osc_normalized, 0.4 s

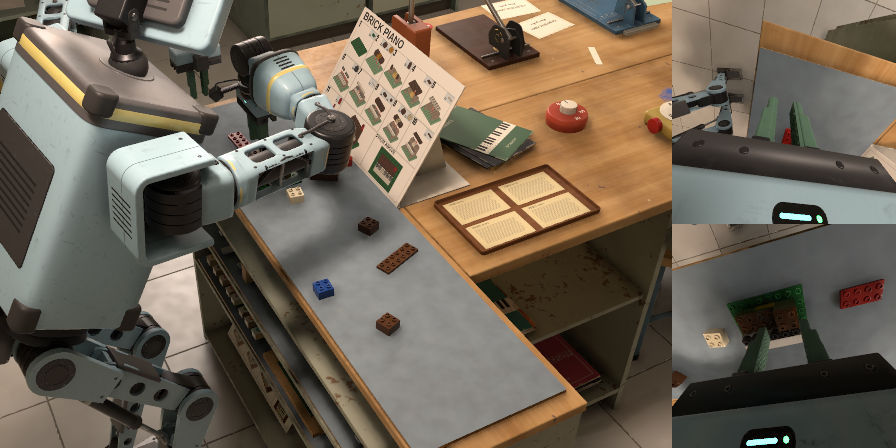R 435 78 890, 1 -1 -100, 15 99 -1, 40. L 429 333 895, 0 0 -100, 99 -13 0, 18. Base. Camera -414 -1357 1993, 46 62 -63, 80 -60 0

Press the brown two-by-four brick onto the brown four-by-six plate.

[0.248, -0.270, 0.081, 0.003, -0.001, -0.367, 0.26, 0.000, 0.000, 0.000, 0.000, 0.000, 0.000, 0.68, 0.000, 0.000, 0.000]
